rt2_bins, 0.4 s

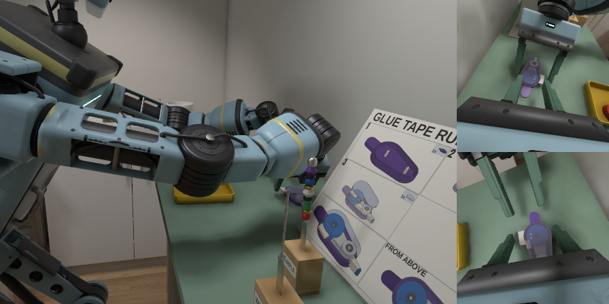R 666 36 30, -2 59 -81, 100 2 0, 78. L 665 86 65, 10 -84 -54, -99 -12 0, 40. Camera 362 -817 367, 14 95 -27, 99 -13 5

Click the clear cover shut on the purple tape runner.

0 129 122 163 128 128 128 75 124 155 149 128 130 128 162
